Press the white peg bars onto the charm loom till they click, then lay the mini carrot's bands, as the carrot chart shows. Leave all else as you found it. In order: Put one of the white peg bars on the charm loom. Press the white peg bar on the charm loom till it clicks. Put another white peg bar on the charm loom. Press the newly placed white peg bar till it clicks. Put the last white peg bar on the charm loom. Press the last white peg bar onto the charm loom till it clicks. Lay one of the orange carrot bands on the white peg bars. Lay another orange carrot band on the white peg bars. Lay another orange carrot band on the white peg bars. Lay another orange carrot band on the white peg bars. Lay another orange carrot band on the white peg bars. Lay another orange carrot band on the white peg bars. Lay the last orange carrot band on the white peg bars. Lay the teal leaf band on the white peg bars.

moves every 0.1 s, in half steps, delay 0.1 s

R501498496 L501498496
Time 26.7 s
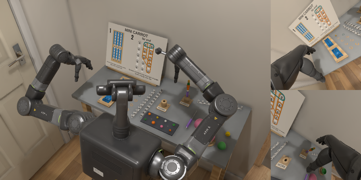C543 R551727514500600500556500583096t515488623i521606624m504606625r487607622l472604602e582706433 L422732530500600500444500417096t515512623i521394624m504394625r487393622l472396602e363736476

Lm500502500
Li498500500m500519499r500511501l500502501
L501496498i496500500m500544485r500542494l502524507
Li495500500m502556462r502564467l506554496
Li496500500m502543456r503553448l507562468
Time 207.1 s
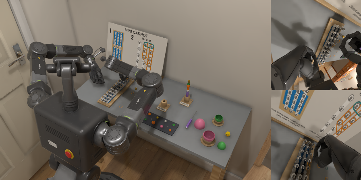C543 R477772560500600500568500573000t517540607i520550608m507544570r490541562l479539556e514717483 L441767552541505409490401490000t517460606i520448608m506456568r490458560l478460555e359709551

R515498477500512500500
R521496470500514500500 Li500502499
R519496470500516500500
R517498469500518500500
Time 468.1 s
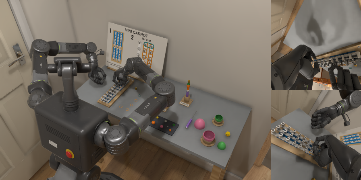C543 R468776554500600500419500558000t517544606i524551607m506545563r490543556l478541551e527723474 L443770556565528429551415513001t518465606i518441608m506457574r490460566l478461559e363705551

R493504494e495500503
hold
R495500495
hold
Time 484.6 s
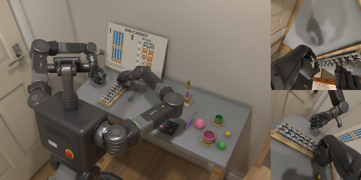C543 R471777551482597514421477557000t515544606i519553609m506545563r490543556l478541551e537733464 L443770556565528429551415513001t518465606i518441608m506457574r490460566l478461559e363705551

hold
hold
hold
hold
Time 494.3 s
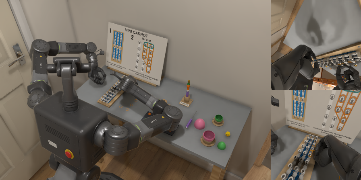C543 R474780553463588531555493583000t515544606i519553609m506545563r490543556l478541551e534752461 L443770556565528429551415513001t518465606i518441608m506457574r490460566l478461559e364705551

R500502494503500503500
hold
hold
hold
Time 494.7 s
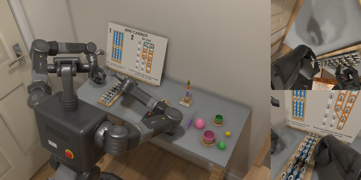C543 R473780552462586533555493583000t515544606i519553609m506545563r490543556l478541551e534753460 L443770556565528429551415513001t518465606i518441608m506457574r490460566l478461559e364705551

hold
hold
hold
hold
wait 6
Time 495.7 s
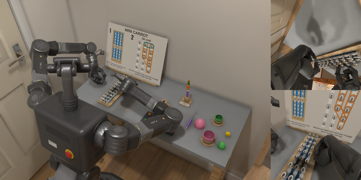C543 R473780552462586533555493583000t515544606i519553609m506545563r490543556l478541551e534753460 L443770556565528429551415513001t518465606i518441608m506457574r490460566l478461559e364705551

hold
hold
hold
hold
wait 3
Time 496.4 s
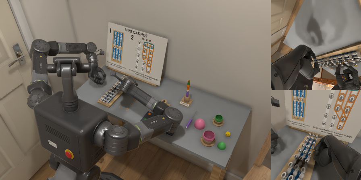C543 R473780552462586533555493583000t515544606i519553609m506545563r490543556l478541551e534753460 L443770556565528429551415513001t518465606i518441608m506457574r490460566l478461559e364705551

hold
hold
hold
hold
R502494501498500499500
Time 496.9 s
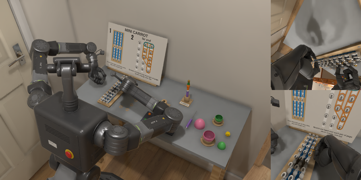C543 R473780552462586533555493583000t515544606i519553609m506545563r490543556l478541551e534753460 L443770556565528429551415513001t518465606i518441608m506457574r490460566l478461559e364705551

R502492501499500498500
R503488503499500498500
R503488503499500498500
R503486503499500498500
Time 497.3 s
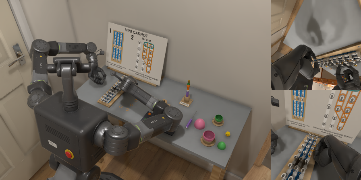C543 R474779553463587532555493584000t515544606i519553609m506545563r490543556l478541551e534752461 L443770556565528429551415513001t518465606i518441608m506457574r490460566l478461559e364705551

R502492501499500498500
R502490501
hold
hold
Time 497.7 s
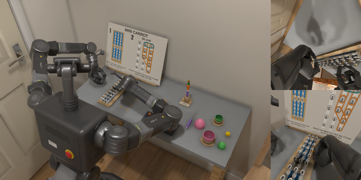C543 R474779553464588530554494584000t515544606i519553609m506545563r490543556l478541551e534751462 L443770556565528429551415513001t518465606i518441608m506457574r490460566l478461559e364705551

hold
hold
hold
hold
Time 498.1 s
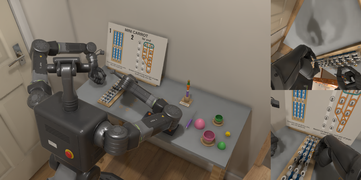C543 R474778554464588531554493584000t515544606i519553609m506545563r490543556l478541551e534751462 L443770556565528429551415513001t518465606i518441608m506457574r490460566l478461559e364705551

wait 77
R501500496500502500500
R501500496502504501500
R501502496501506502500
R501502496
